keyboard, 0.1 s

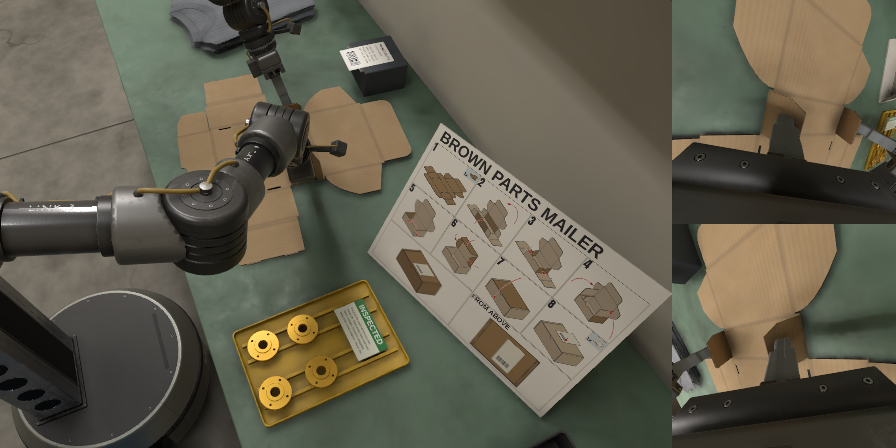R -61 837 711, 11 86 49, 24 46 -86, 0. L -114 838 901, 35 87 -36, 24 -45 -86, 0. Base. Camera 899, 0 83 56, 100 0 0

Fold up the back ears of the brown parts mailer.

R> a3 f9 w10 L> d3 f10 s10
